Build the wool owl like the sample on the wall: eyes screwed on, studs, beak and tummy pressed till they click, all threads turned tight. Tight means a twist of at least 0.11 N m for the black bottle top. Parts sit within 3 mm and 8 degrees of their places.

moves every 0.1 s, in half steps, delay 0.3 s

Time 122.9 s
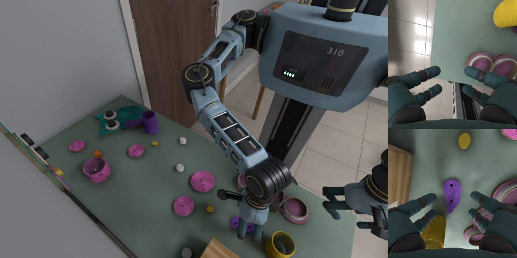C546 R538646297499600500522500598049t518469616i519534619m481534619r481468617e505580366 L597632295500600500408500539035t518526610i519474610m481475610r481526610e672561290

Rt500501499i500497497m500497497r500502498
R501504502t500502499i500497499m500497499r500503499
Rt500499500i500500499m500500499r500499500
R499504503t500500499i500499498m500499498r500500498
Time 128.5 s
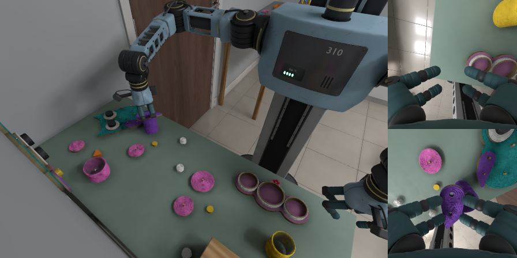C546 R454630389501600499461501592028t519478608i519523609m481520609r481480609e485563456 L597632295500600500408500539035t518526610i519474610m481475610r481526610e672561290

R390518625501478502500
R393528618501478502500
R410542603501480502500
R430552581502484504500t500501500m500494496
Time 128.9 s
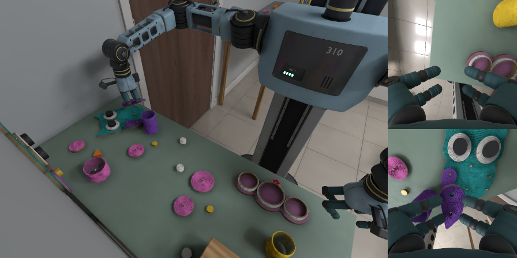C546 R435631410501600499449501586028t519478608i519523609m481520609r481480609e489562462 L597632295500600500408500539035t518526610i519474610m481475610r481526610e672561290

R455556551502490504500
R475554529502494504500
R490542512m500494497
R499530503
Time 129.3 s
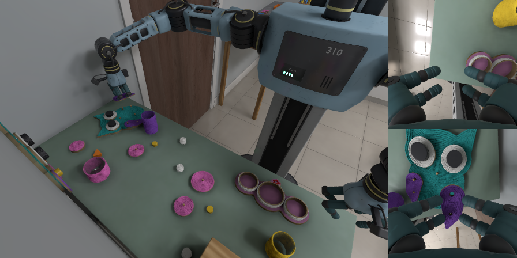C546 R419639427501600499439501579028t519478609i519522608m481520609r481480609e486564457 L597632295500600500408500539035t518526610i519474610m481475610r481526610e672561290

R501516502
hold
R502500499
Rr500506497
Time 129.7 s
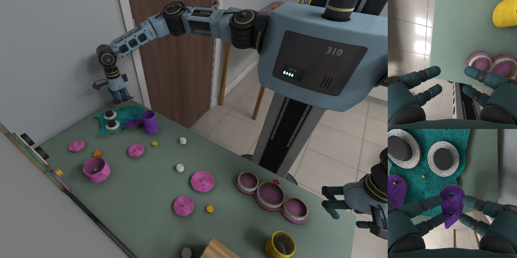C546 R417645429501600500438500579028t519478609i519522608m481519609r481480609e485565456 L597632295500600500408500539035t518526610i519474610m481475610r481526610e672561290

Ri500498500
hold
hold
hold
hold
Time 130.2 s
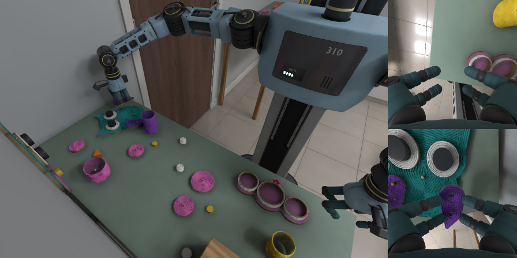C546 R417645429500600500438500579028t519478609i519522609m481519609r481480609e485566455 L597632295500600500408500539035t518526610i519474610m481475610r481526610e672561290

R504498500
hold
R504496500
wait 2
R502498499
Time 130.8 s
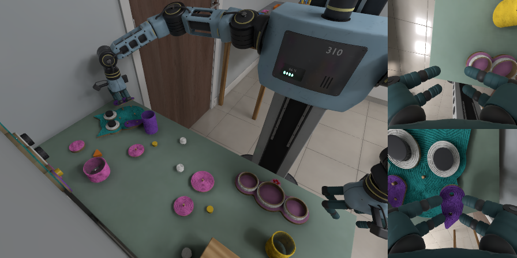C546 R417645429500600500438500579028t519478609i519522609m481519609r481480609e485565455 L597632295500600500408500539035t518526610i519474610m481475610r481526610e672561290

hold
R504496500
R511492503
R518490504
R525492505
R525498505
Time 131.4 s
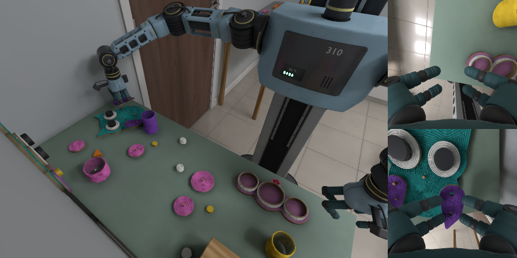C546 R418645428500600500438500579028t519478609i519522609m481519609r481480609e485565455 L597632295500600500408500539035t518526610i519474610m481475610r481526610e672561290

R518504504
R510506502
hold
hold
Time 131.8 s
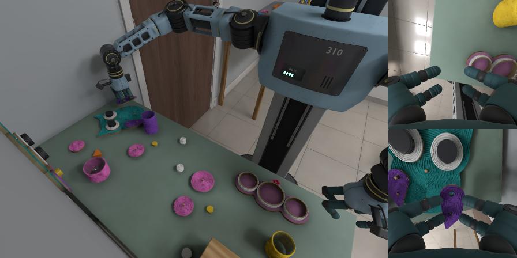C546 R421645429500600500438500579028t519478609i519522609m481519609r481480609e487564459 L597632295500600500408500539035t518526610i519474610m481475610r481526610e672561290

hold
Rr500506496
hold
R503498501
hold
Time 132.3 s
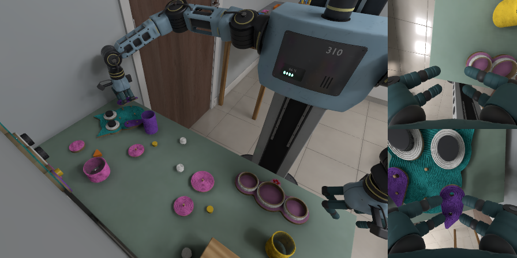C546 R422645429500600500438500579028t519478609i519522609m481519609r481480609e487564459 L597632295500600500408500539035t518526610i519474610m481475610r481526610e672561290

R503500501
R503510501
R504520503500498500500
R504528503
R501526502r500506497
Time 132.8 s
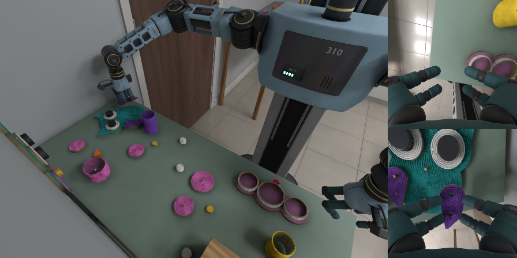C546 R422645429500600500438500579028t519478609i519522609m481519609r481480609e487564459 L597632295500600500408500539035t518526610i519474610m481475610r481526610e672561290

R500520500
R503514501
R503510501
R503510501
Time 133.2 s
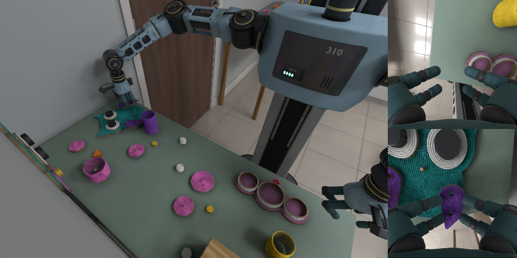C546 R422650429500600500438500578028t519478609i519522609m481519609r481480609e486565458 L597632295500600500408500539035t518526610i519474610m481475610r481526610e672561290

R503510501
R503512501
R503514501
R502512499
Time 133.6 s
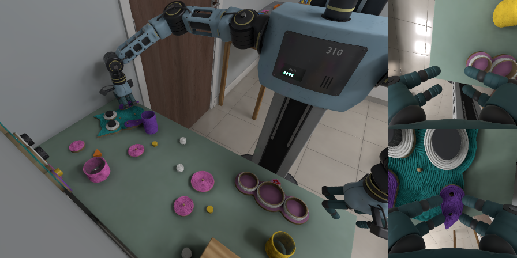C546 R422652429500600500438500578028t519478609i519522609m481519609r481480609e486565457 L597632295500600500408500539035t518526610i519474610m481475610r481526610e672561290

R502508499
hold
R503500501
hold
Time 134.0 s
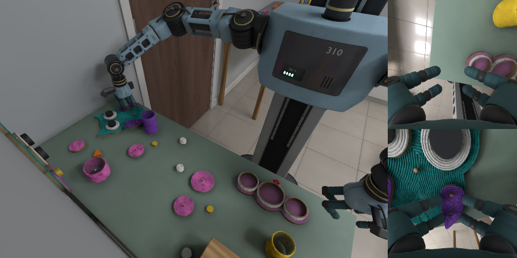C546 R422655429500600500438500578028t519478609i519522609m481519609r481480609e485566456 L597632295500600500408500539035t518526610i519474610m481475610r481526610e672561290

hold
R503498501t500501500i500499500m500497499r500503499
R503496501t500501500i500500501m500500501r500501500
Rt500498500i500502500m500502500r500498500
R503494501t500496501i500503501m500505500r500495500
R503488501i500503501
R501476502t500498501m500505501r500495501
R501460502
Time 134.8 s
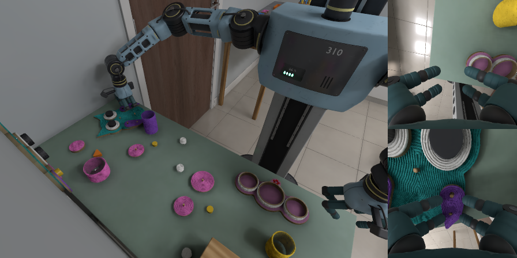C546 R422655429500600500438500578029t519478609i519523610m481520610r481480609e485566456 L597632295500600500408500539035t518526610i519474610m481475610r481526610e672561290

R502448499r500499501
R502450499m500501500
R502460499
R503476501
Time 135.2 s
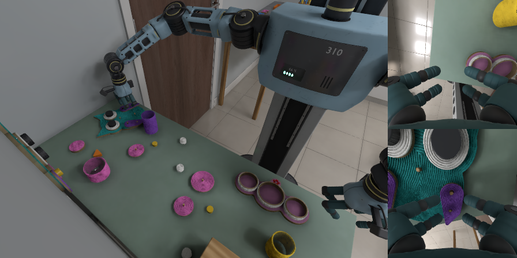C546 R422652430500600500438500578035t519474610i519525610m481525610r481475610e486565457 L597632295500600500408500539035t518526610i519474610m481475610r481526610e672561290

hold
hold
hold
hold
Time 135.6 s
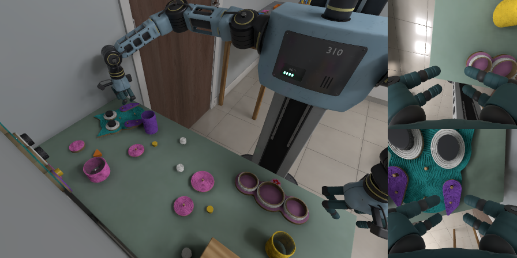C546 R422645429500600500438500578035t519474610i519525610m481526610r481474610e487563459 L597632295500600500408500539035t518526610i519474610m481475610r481526610e672561290

Rt500495506i500505506m500505506r500495506
Rt500483516i500518516m500517516r500482516
Rt500470520i500532520m500531520r500468520
Rt500467515i500531516m500531516r500469516
Rt500479507i500526507m500526507r500474507
Rt500488500i500514501r500486501
